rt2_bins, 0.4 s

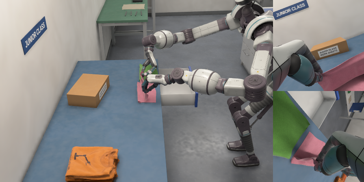R 863 93 888, 63 53 -57, -78 46 -43, 0, tips 20 50 154, 25 66 155, 6 60 154. L 843 337 901, 47 -25 -85, -88 -4 -47, 0, tips 18 -47 154, 26 -62 154, 5 -60 154. Base. Camera 835 2038 1892, 4 -86 -51, -100 -2 -4

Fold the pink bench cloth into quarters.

0 140 128 130 128 137 127 255 128 128 128 128 128 128 128 128 128 142 128 130 128 140 128 255 128 128 128 128 128 128 128 128 128 128 128 128
